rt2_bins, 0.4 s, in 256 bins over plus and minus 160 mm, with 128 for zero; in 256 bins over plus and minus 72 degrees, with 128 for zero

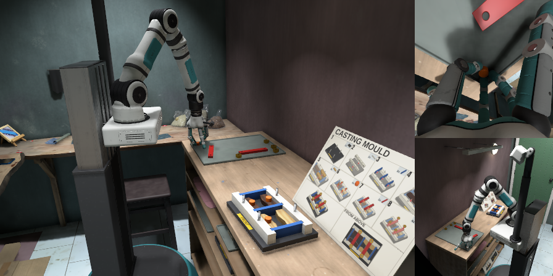R 334 323 22, 0 0 -100, -100 7 0, 20, tips 0 -17 147, 110 -36 132, 10 14 147, -11 15 147, -110 -35 132. Base. Camera 295 -1234 584, 6 94 -33, 100 -7 -3

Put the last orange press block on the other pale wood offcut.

0 128 128 128 128 128 128 252 128 129 127 127 129 129 127 126 127 129 127 127 129 128 129 128 128 128
